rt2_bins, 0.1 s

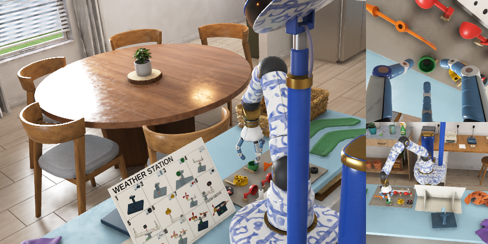R 449 -314 68, -1 1 -100, 2 100 1, 62, tips 0 -39 147, 34 20 146, -34 20 146. Base. Camera -583 975 1048, 67 -60 -43, -70 -71 -10

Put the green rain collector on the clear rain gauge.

0 128 128 122 127 127 128 159 128 130 127 125 126 127 131 126 127 128 128 128
